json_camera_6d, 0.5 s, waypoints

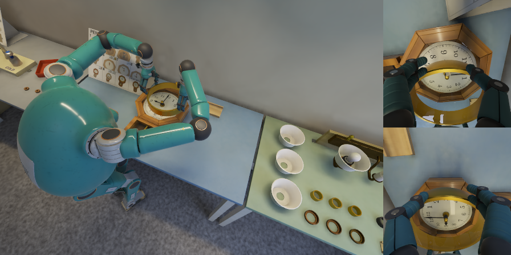R -37 -136 1011, -7 57 82, -39 74 -55, 76, tips 0 -46 145, 12 45 146, -12 49 146. L -241 -240 1064, -8 55 83, 59 -64 49, 76, tips 0 46 146, 12 -46 147, -12 -48 146. Base. Camera 907, 7 -56 -82
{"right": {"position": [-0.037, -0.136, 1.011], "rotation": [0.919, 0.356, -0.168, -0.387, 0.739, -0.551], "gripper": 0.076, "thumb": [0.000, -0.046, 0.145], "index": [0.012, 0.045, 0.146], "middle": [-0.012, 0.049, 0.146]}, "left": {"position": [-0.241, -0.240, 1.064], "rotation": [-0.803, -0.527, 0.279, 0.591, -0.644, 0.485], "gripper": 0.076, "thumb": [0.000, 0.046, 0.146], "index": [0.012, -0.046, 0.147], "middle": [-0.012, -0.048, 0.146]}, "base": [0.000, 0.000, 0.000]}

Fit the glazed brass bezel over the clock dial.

{"right": {"position": [-0.096, -0.102, 0.996], "rotation": [0.582, 0.694, -0.424, -0.809, 0.445, -0.384], "gripper": 0.073, "thumb": [0.000, -0.045, 0.145], "index": [0.012, 0.045, 0.146], "middle": [-0.012, 0.046, 0.146]}, "left": {"position": [-0.207, -0.269, 1.101], "rotation": [-0.369, -0.787, 0.494, 0.927, -0.275, 0.254], "gripper": 0.061, "thumb": [0.000, 0.045, 0.146], "index": [0.012, -0.045, 0.147], "middle": [-0.012, -0.044, 0.146]}, "base": [0.000, 0.000, 0.000]}
